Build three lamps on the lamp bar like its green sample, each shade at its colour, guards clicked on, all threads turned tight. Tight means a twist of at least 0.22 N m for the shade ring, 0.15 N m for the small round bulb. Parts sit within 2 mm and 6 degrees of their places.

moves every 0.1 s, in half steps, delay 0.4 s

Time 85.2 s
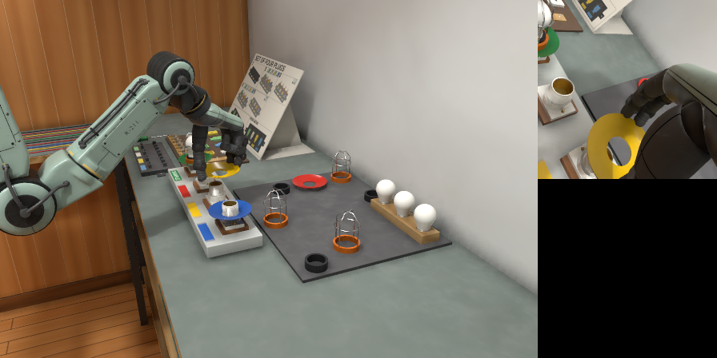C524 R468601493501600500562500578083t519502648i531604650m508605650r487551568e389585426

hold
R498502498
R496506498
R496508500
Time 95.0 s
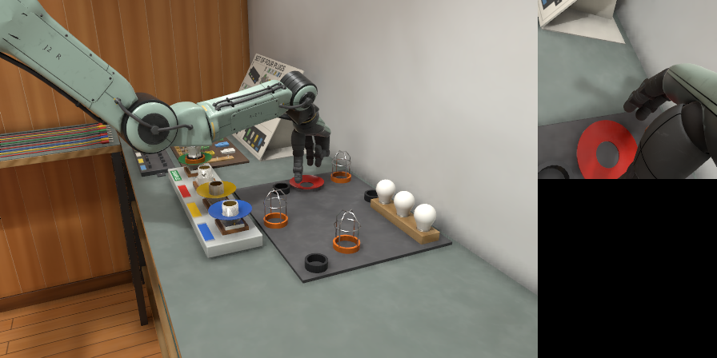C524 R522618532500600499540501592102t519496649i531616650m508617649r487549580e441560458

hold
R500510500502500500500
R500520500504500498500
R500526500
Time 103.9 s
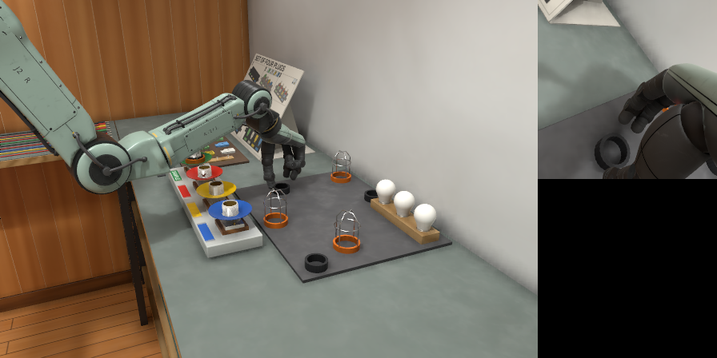C524 R505617522500600500563500578056t519519649i531594650m508594650r487549580e420576447

R500516500t500510500i500490500m500490500
R500510500t500501500i500499500m500499500
Rt500505499i499498499m500498499r500500498
Rt501510498i499497499m500497498r500500496
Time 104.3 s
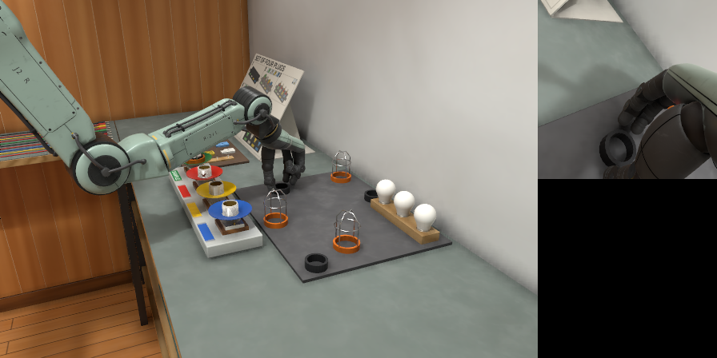C524 R505622522500600500563500578044t520524649i531587650m508588650r487549580e419576447

Rt501512498i499494499m499493498
Rr500500496
Ri500494499r500500497
Rt500511498m500494499r500500497
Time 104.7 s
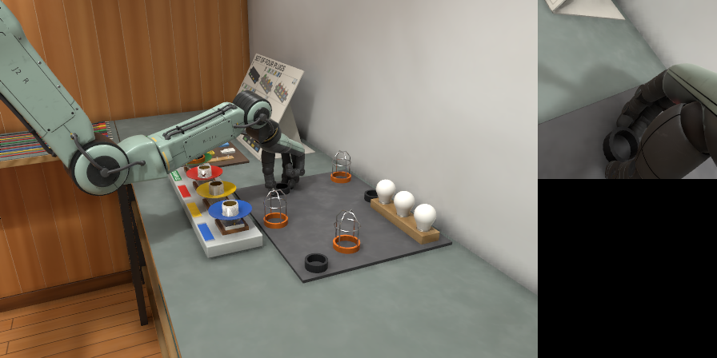C524 R505623522500600500563500578038t520528648i530585649m508586649r487549578e419576447

R500500500r500501497
R494492500500496500500r500501497
R484480499500492500500
R466470496500478500500t501511498r500501497
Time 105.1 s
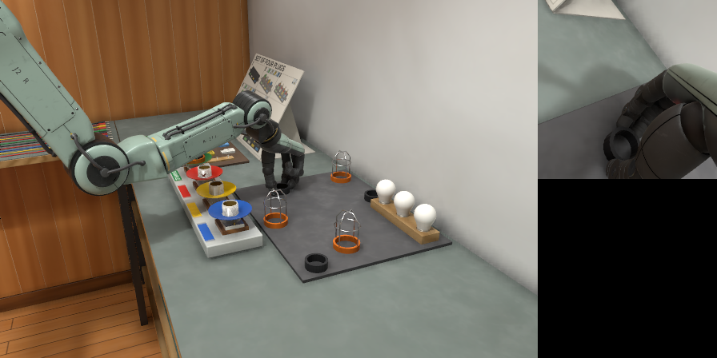C524 R505623522500600500563500578037t520528648i531584649m508585649r487549573e419576447

R448464495500464500500
R438458494500452500500
R432454494500444502500r500501498
R432452496500440502500
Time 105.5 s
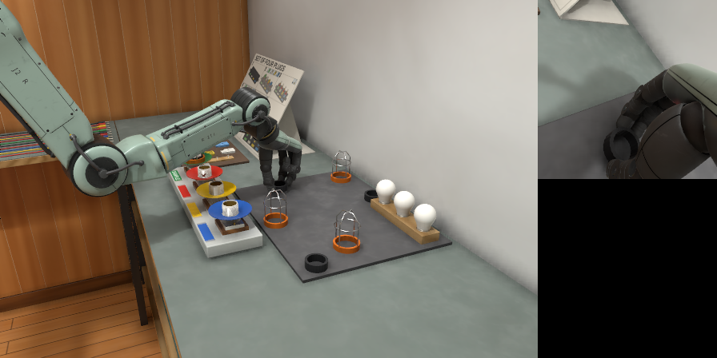C524 R499618522500600500553500585037t519528648i531584649m508585650r487550569e418577446

R432452496498438502500
R432452496498438502500
R430454496500438504500
R428458493500438504500
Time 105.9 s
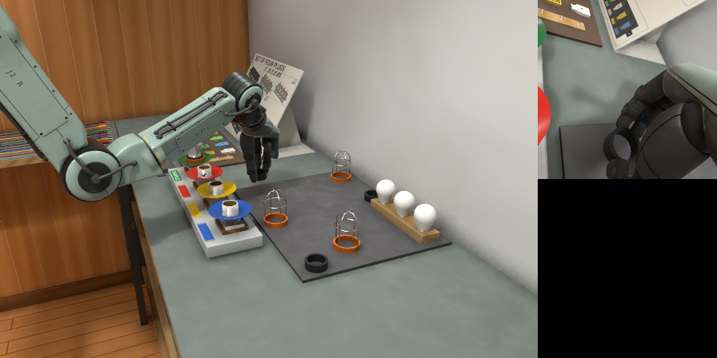C524 R486609521501600501519499598037t519528648i531584649m508585650r487551567e417578444

R428462493498440502500
R430478494498448502500
R436498496500458504500
R456520497500474504500
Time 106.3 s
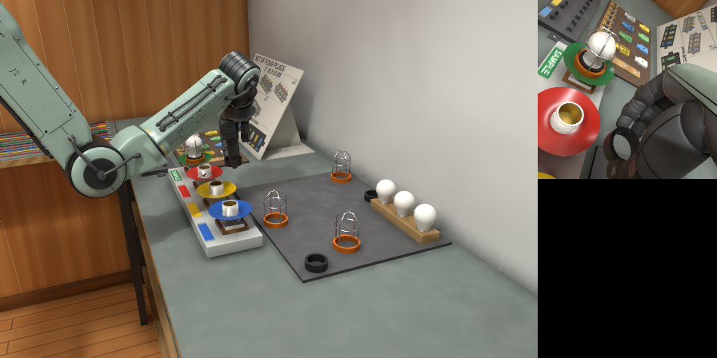C524 R469599519501600500468500595037t519528648i531584649m508585650r487551567e419576446

R480530499
R494522500498498502500
hold
hold
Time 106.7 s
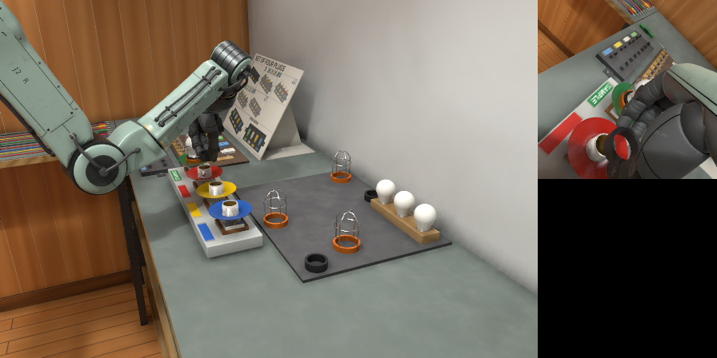C524 R458599518501600501445500583037t519528648i531584649m508585650r487551567e417577448

hold
R498502500
R498506500
R498508500
R500508500
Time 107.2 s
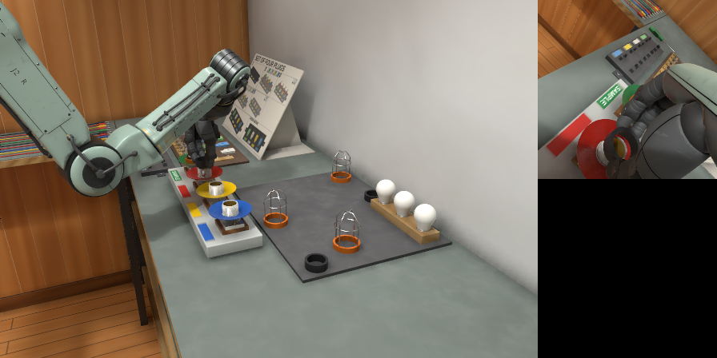C524 R457601518500600500444500583037t519528648i531584649m508585650r487551567e416577447

R500508500
R500508500
R500510500
R500510500
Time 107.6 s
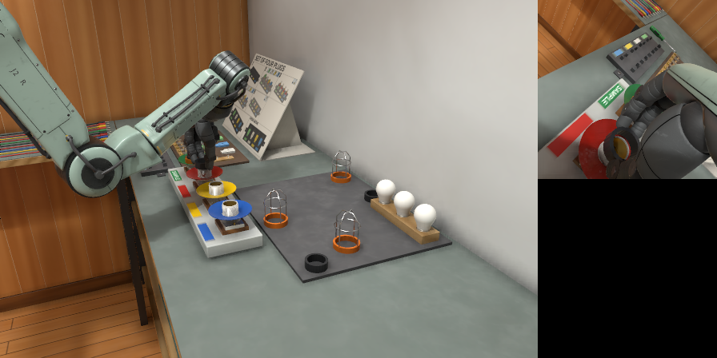C524 R457603518500600500444500583037t519528648i531584649m508585650r487551567e416577447

R500508500
R500508500
R500510500
R500510500
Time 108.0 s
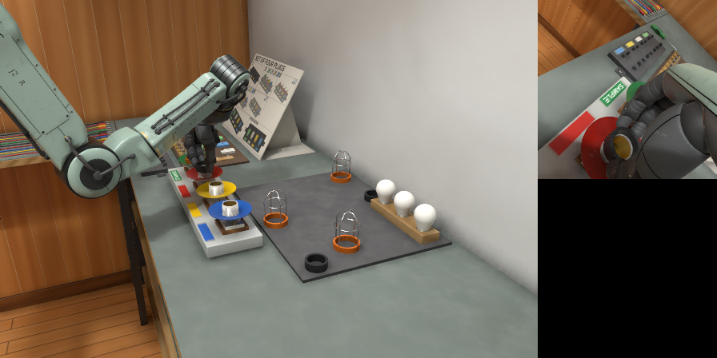C524 R457605518500600500444500583037t519528648i531584649m508585650r487551567e415578447

R500506500
hold
R500502500
hold
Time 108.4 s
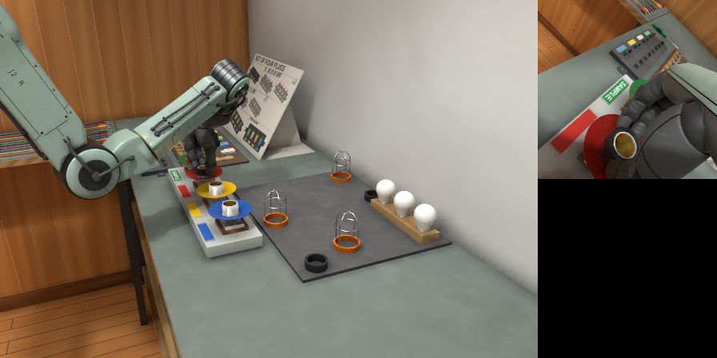C524 R457607518500600500444500583037t519528648i531584649m508585650r487551567e414578446

hold
R500502500500512500500
R500502500500528500500
R498502500500554500500
R498502500500576500500
R498502500500584498500
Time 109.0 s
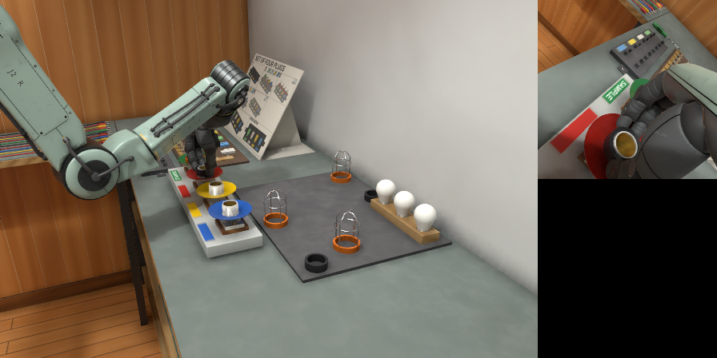C524 R457607519500600500450500586037t519528648i531583649m508585650r487551567e414578446

R498502500500580498500
R498502500502576500500
R498502502502572500500
R498502502500570498500
